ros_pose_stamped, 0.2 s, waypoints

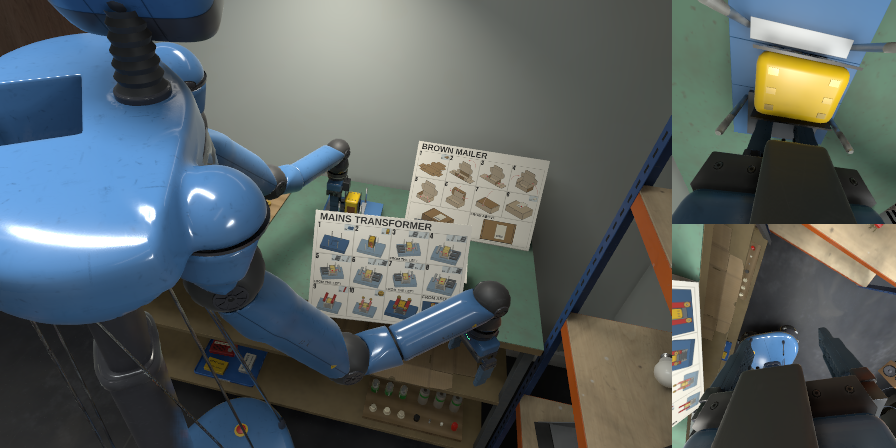R 590 -241 981, 0 0 -100, 0 -100 0, 94. L 562 495 902, 0 0 -100, -58 -81 0, 32. Base. Camera 34 -693 1936, 31 69 -65, 92 -38 4
right_pose: {position: {x: 0.5904, y: -0.2414, z: 0.9814}, orientation: {x: 1.000, y: 0.000, z: -0.001, w: 0.000}}
right_gripper: {position: 0.0940}
left_pose: {position: {x: 0.5620, y: 0.4948, z: 0.9022}, orientation: {x: 0.952, y: -0.306, z: 0.000, w: 0.001}}
left_gripper: {position: 0.0316}
base: {forward: 0.0000, left: 0.0000, turn_left: 0.000}

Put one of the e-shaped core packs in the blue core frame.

right_pose: {position: {x: 0.5900, y: -0.2416, z: 0.9816}, orientation: {x: 1.000, y: 0.000, z: 0.000, w: 0.000}}
left_pose: {position: {x: 0.5671, y: 0.4912, z: 0.9033}, orientation: {x: 0.952, y: -0.306, z: 0.000, w: 0.001}}
left_gripper: {position: 0.0003}
